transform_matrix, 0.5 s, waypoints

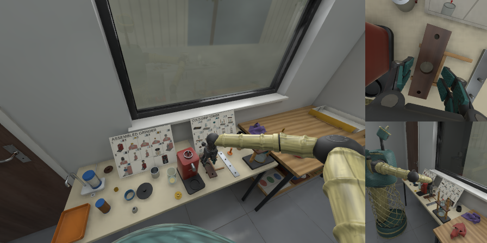R 704 1 56, 0 1 -100, 55 -83 -1, 67. Base. Camera 133 25 836, 76 23 -60, 29 -96 0
matrix: 0.834 0.551 -0.001 0.704 0.551 -0.834 0.009 0.001 0.004 -0.008 -1.000 0.056; gripper: 0.067
base: 0.000 0.000 0.000

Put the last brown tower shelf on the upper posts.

matrix: 0.835 0.551 0.001 0.704 0.551 -0.835 0.009 0.000 0.006 -0.007 -1.000 0.029
